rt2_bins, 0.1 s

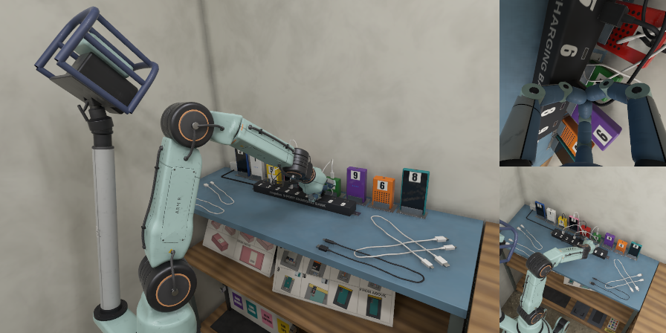R 569 -106 56, 73 6 -68, 68 -12 72, 2, tips 0 -3 128, 9 7 132, -8 8 131. Base. Camera -294 -567 527, 69 64 -34, 65 -75 -11

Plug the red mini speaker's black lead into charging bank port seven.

0 128 128 132 128 128 128 255 128 128 128 128 128 128 128 128 128 128 128 128
